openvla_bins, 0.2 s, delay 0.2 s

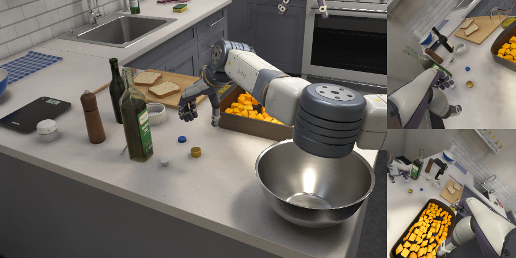R 296 -315 1064, 7 85 52, -86 -22 47, 96, tips 15 -12 123, 21 106 124, 4 106 125, -13 107 122, -28 104 102. L 27 -29 1042, 8 85 51, 76 28 -59, 55, tips 14 -12 125, 21 -82 125, 4 -82 125, -12 -83 122, -27 -85 109. Camera 1595, -7 -85 -52

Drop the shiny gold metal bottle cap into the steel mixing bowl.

128 128 128 128 128 128 255 128 128 128 128 128 128 128 128 128 128 128 128 128 128 128 124 140 152 127 131 128 147 128 128 128 128 128 128 128 128 128 128 128 128 128 128 128
